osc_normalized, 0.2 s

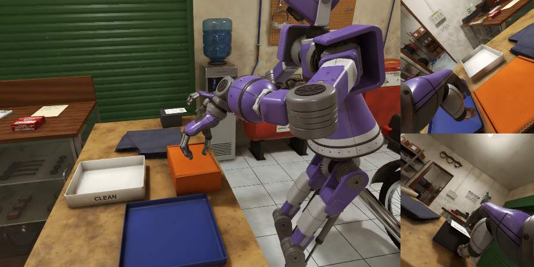R 515 -498 926, 71 22 -67, 64 20 74, 47, tips 15 16 124, 21 78 126, 4 78 126, -12 79 121. L 451 214 1003, 0 0 -100, -98 -19 0, 30, tips 15 -24 124, 21 -69 125, 4 -69 125, -13 -70 121. Camera 395 989 1402, 5 -92 -40, -100 -5 -3

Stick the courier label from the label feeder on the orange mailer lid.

[0.102, 0.051, -0.026, 0.001, -0.001, -0.013, 0.25, -0.002, 0.037, 0.000, 0.000, -0.037, 0.001, 0.000, -0.031, 0.003, 0.000, -0.030, 0.000, 0.000, 0.000, 0.000, 0.000, 0.000, 0.000, 0.38, 0.000, 0.000, 0.000, 0.000, 0.000, 0.000, 0.000, 0.000, 0.000, 0.000, 0.000, 0.000]
